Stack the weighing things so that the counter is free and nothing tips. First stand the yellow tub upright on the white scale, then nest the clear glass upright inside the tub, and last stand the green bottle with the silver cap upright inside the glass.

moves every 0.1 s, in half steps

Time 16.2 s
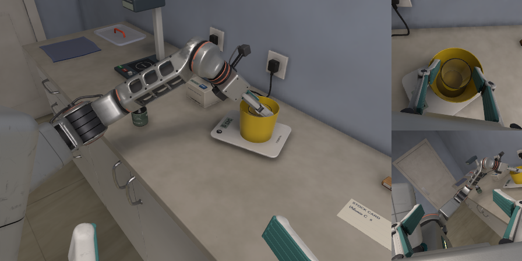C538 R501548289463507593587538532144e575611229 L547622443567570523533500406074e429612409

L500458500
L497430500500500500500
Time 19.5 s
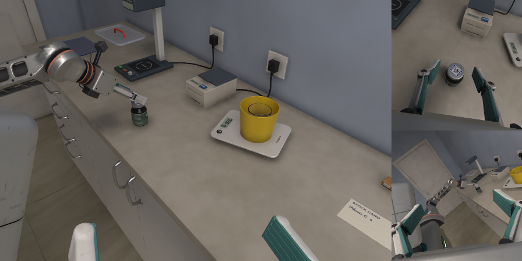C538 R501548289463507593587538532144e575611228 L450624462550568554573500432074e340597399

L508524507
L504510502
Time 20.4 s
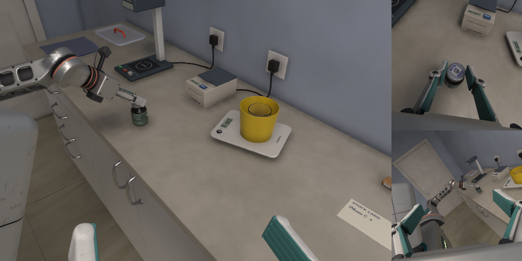C538 R501548289463507593587538532144e575611228 L451627463549568554574500432040e341598399

L500500500500500500490
L500500500500500500490
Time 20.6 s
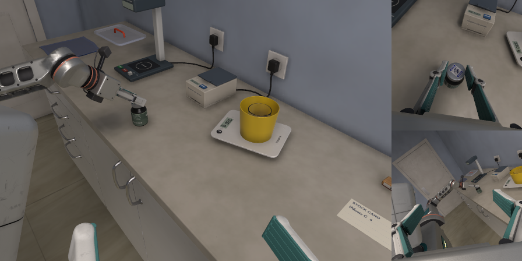C538 R501548289463507593587538532144e575611228 L451627463549568554574500432040e341598399

L500494500500500500490
L506470498500504500500
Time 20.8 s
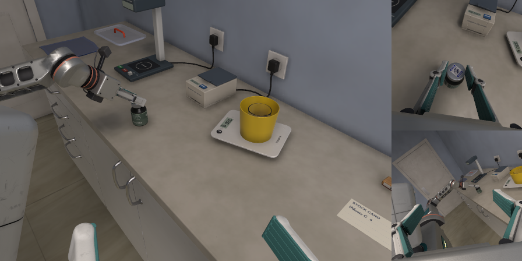C538 R501548289463507593587538532144e575611228 L451627463549568554574500432040e341598399

L516440498500508500500
L547418491500512500500
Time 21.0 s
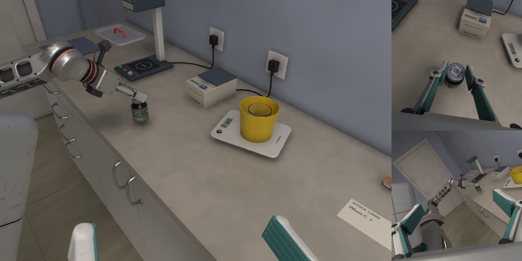C538 R501548289463507593587538532144e575611228 L453621463551568553572500430040e342599400

L576414486500514500500
L601420479500516500500
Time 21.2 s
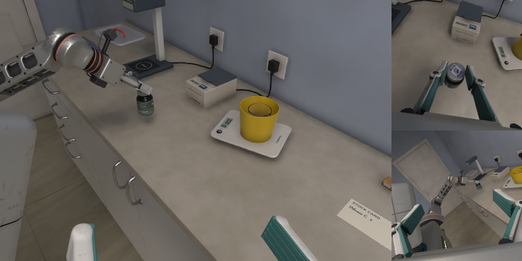C538 R501548289463507593587538532144e575611228 L460613461553569550568500427040e350603405

L614424477500516500500e634528558
L617424474502518499500
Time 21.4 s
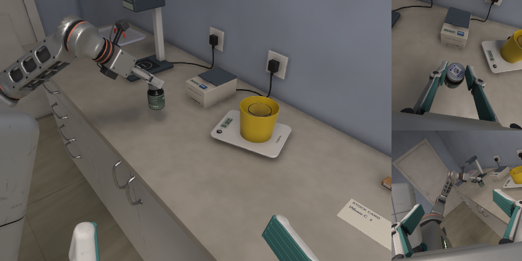C538 R501548289463507593587538532144e575611228 L467608460555569548566500425040e362607410

L620428472502518499500
L621436473502518499500
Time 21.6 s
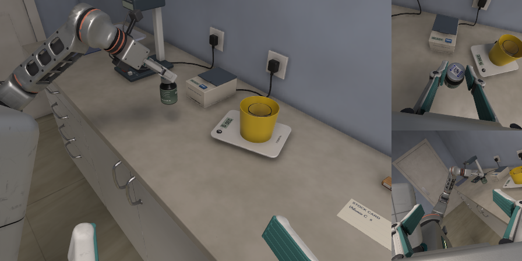C538 R501548289464507593587538531144e575611229 L480600457558569544560500420040e373606414

L626446472500516500500
L629456473502516499500
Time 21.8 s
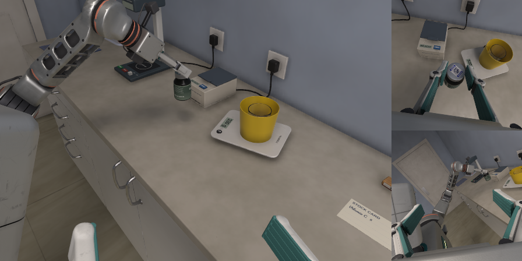C538 R501548289464507593587538531144e575611228 L492596455560569541556500417040e385604416

L633468472502516499500
L633480472502518499500
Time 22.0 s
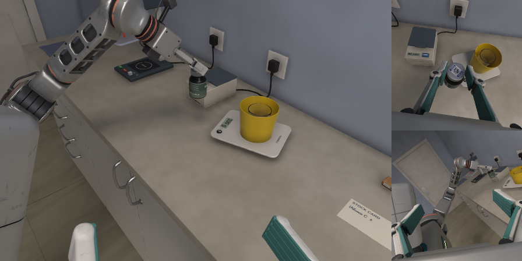C538 R501548289463507593587538531144e575611228 L503593452562569538552500414040e396602417

L635490471500518497500
L635498471500516497500e604480484
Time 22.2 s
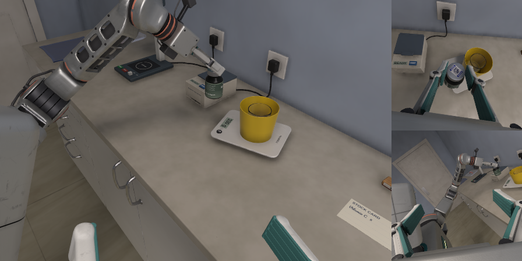C538 R501548289463507593587538531144e575611228 L515592450564569534547500412040e406600416

L635502471500516497500e602478478
L633504472502516499500
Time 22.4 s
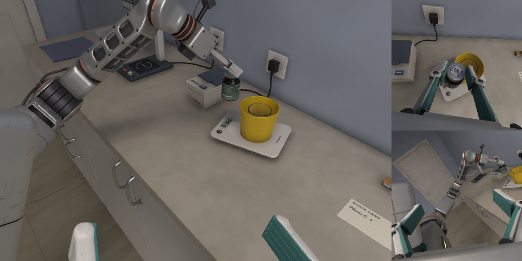C538 R501548289463507593587538531144e575611228 L527592447566569531542500409040e415598414

L629506473502516499500
L607506477502514499500
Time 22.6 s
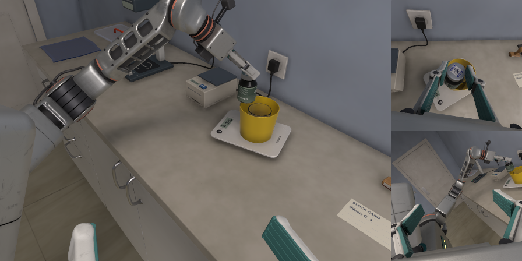C538 R501548289463507593587538532144e575611228 L538593445567569527538500407040e424596411

L580504483500510497500
L544502491
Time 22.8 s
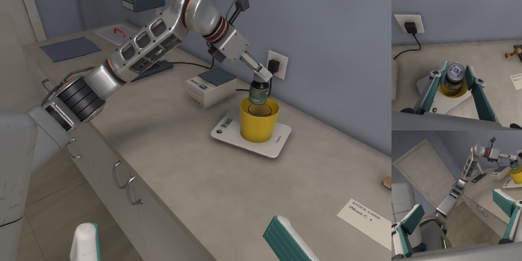C538 R501548289463507593587538532144e575611228 L545593443568569525535500406040e431594409

hold
hold
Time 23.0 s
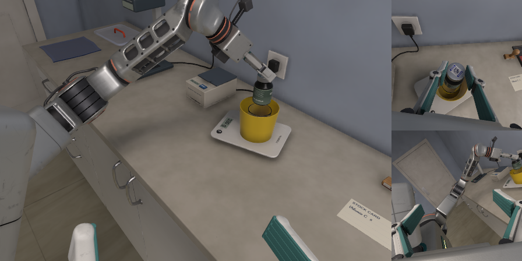C538 R501548289463507593587538532144e575611228 L546593443569568525535500406040e433594408

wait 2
L500500500
hold
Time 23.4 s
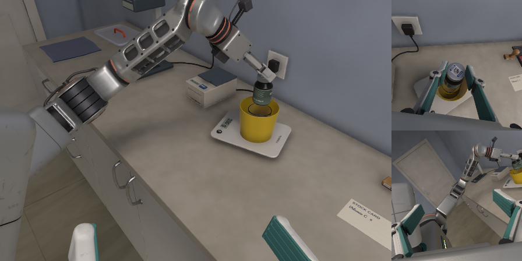C538 R501548289463507593587538532144e575611228 L546593443569568525535500406040e433594408

L500516500
L500544500
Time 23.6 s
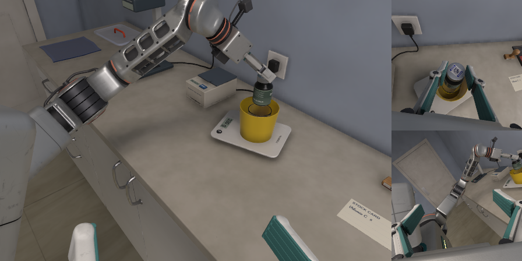C538 R501548289463507593587538532144e575611228 L546594443569568525535500406040e433595408

L498576501
L500596503
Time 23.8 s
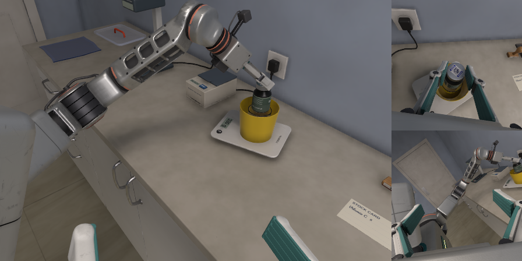C538 R501548289463507593587538532144e575611228 L546600443569568526535500406040e432599409

L500594500
L500578497
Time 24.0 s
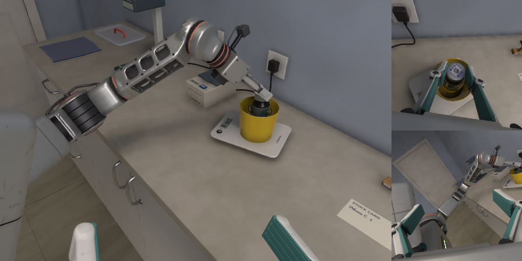C538 R501548289463507593587538532144e575611228 L546610443569568525535500406040e430604410

L499558498
L500544500
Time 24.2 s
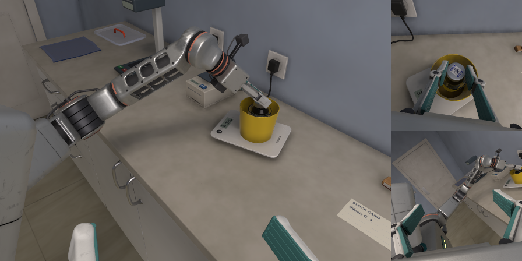C538 R501548289463507593587538532144e575611228 L546615443569568525535500406040e428608410

L500532500
L500518500
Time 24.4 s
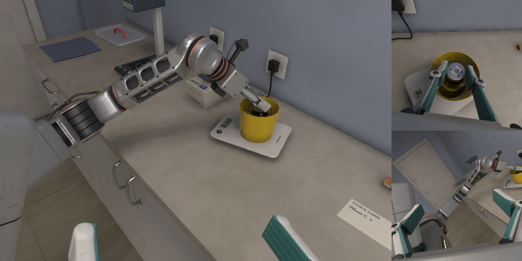C538 R501548289463507593587538532144e575611228 L546618443569568525535500406040e428610410

hold
hold
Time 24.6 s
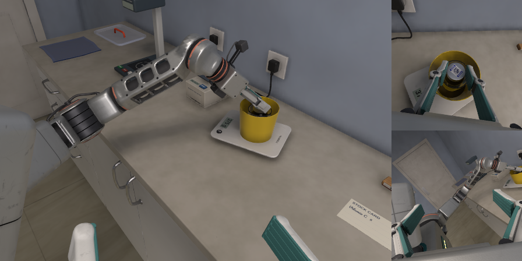C538 R501548289463507593587538532144e575611228 L546618443569568525535500406040e427611410

L500500500500500500524
hold
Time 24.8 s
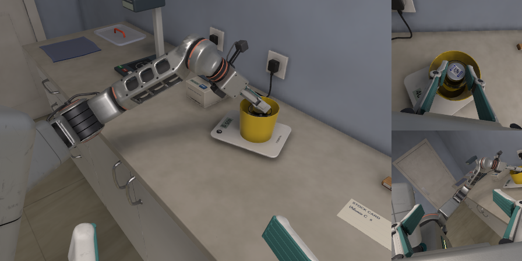C538 R501548289463507593587538532144e575611228 L546618443569568525535500406040e427611410

hold
hold
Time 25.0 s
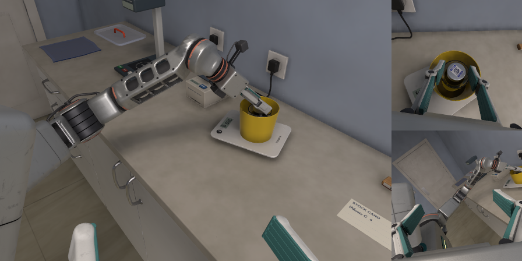C538 R501548289463507593587538532144e575611228 L546618443569568525535500406064e427611410

hold
hold
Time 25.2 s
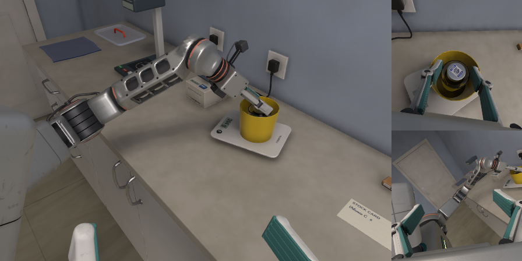C538 R501548289463507593587538532144e575611228 L546618443569568525535500406065e427611410

L500496500
L500472500
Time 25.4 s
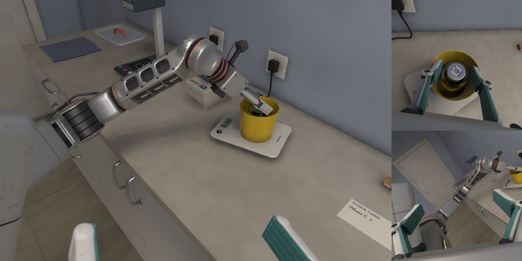C538 R501548289463507593587538532144e575611228 L546618443569568525535500406065e427611410

L500444500e514470499
L493420498e514456499
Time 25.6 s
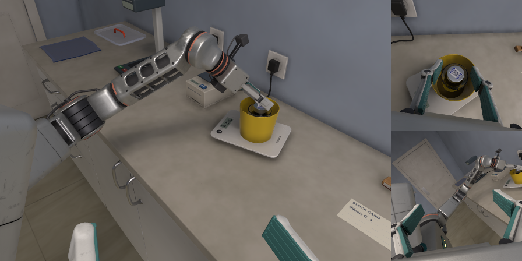C538 R501548289463507593587538532144e575611228 L546612443569568525535500406065e428608410

L484414492
L455422485
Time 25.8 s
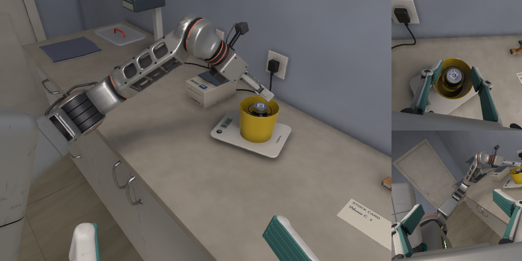C538 R501548289463507593587538532144e575611228 L545605443569568525535500406065e429604410

L425436472
L399450465
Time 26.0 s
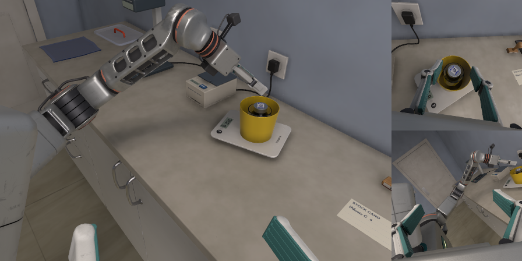C538 R501548289463507593587538532144e575611228 L538599440569568526535500406065e425602412

L391458461
L403468464
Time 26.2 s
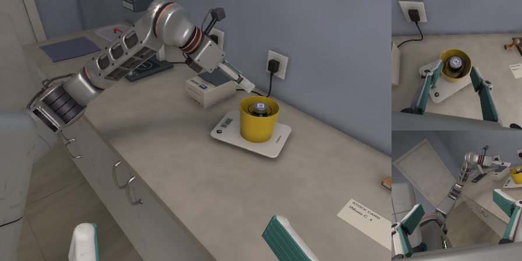C538 R501548289463507593587538532144e575611228 L528596437569568526535500406065e417601414

L427476471
L456488483
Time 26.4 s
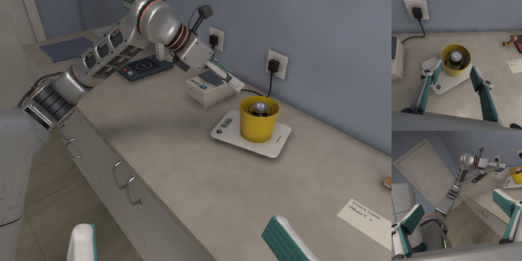C538 R501548289463507593587538532144e575611228 L523594435569567526535500406065e410600415

hold
hold
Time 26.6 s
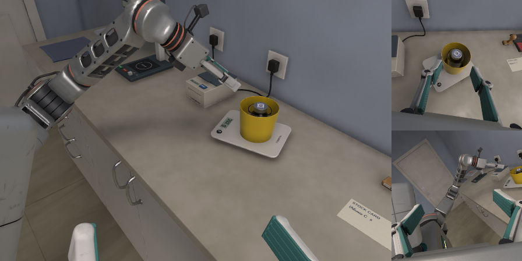C538 R501548289463507593587538532144e575611228 L521593434569568526535500406064e408600416

hold
hold
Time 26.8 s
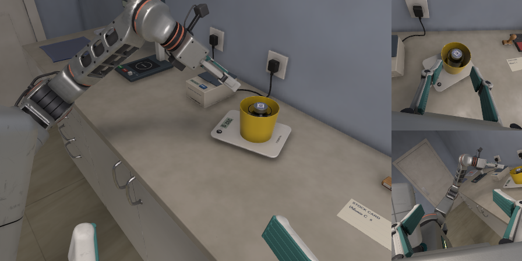C538 R501548289463507593587538532144e575611228 L520593434569568525535500406065e408600416

hold
hold
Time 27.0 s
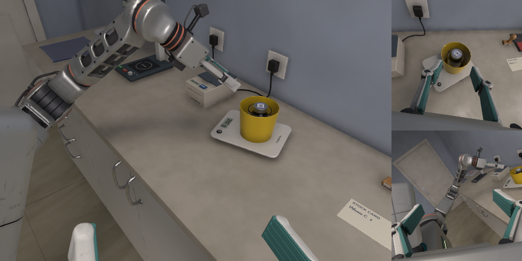C538 R501548289463507593587538532144e575611228 L520593434569568525535500406065e408600416

hold
hold
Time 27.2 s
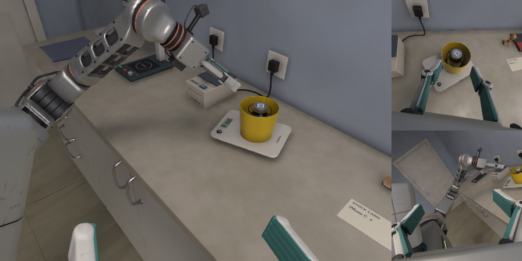C538 R501548289463507593587538532144e575611228 L520593434569568525535500406065e408600416

hold
hold
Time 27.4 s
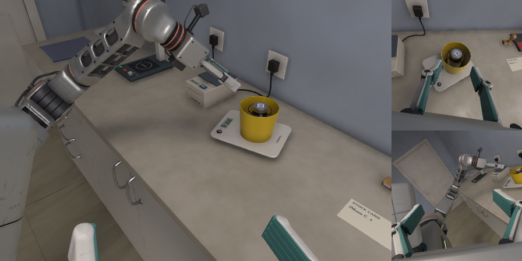C538 R501548289463507593587538532144e575611228 L520593434569568525535500406065e408600416

done
